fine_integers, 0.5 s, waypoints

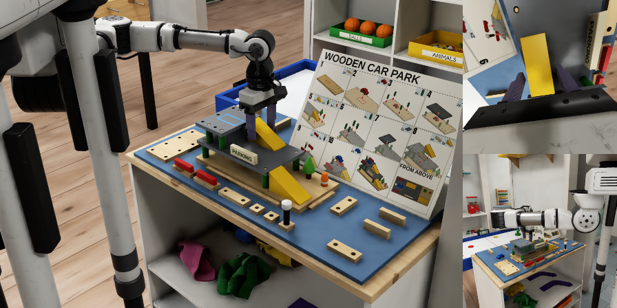R 598 -359 109, 0 0 -100, -83 56 0, 62. Base. Camera -668 -538 757, 85 18 -49, 18 -98 -4
59833,-35873,10909,14638,-27764,59,6228,0,0,0

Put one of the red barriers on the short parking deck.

59766,-35799,16402,19264,-24797,117,6228,-3,-1,0
